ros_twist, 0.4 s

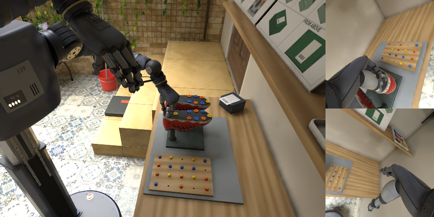R 439 56 613, 0 0 -100, 100 0 0, 96, tips 15 -12 123, 21 106 124, 4 106 125, -13 107 122, -28 104 102. L 392 436 216, 0 0 -100, -96 29 0, 3, tips 22 -35 124, 15 -60 126, 7 -45 63, -10 -43 56, -22 -41 51. Base. Camera 718 -269 843, -35 71 -61, 89 45 0

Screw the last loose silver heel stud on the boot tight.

right_twist: {linear: {x: 0.000, y: 0.000, z: 0.000}, angular: {x: 0.00, y: 0.00, z: 0.00}}
right_gripper: {position: 0.096}
right_thumb: {thumb_x: 0.000, thumb_y: 0.000, thumb_z: 0.000}
right_index: {index_x: 0.000, index_y: 0.000, index_z: 0.000}
right_middle: {middle_x: 0.000, middle_y: 0.000, middle_z: 0.000}
right_ring: {ring_x: 0.000, ring_y: 0.000, ring_z: 0.000}
right_little: {little_x: 0.000, little_y: 0.000, little_z: 0.000}
left_twist: {linear: {x: 0.000, y: 0.000, z: 0.023}, angular: {x: 0.00, y: -0.01, z: 0.43}}
left_gripper: {position: 0.006}
left_thumb: {thumb_x: 0.006, thumb_y: 0.015, thumb_z: 0.001}
left_index: {index_x: -0.003, index_y: -0.017, index_z: 0.002}
left_middle: {middle_x: 0.000, middle_y: 0.000, middle_z: 0.000}
left_ring: {ring_x: 0.000, ring_y: 0.000, ring_z: 0.000}
left_little: {little_x: 0.000, little_y: 0.000, little_z: 0.000}
cmd_vel: {linear: {x: 0.000, y: 0.000}, angular: {z: 0.000}}
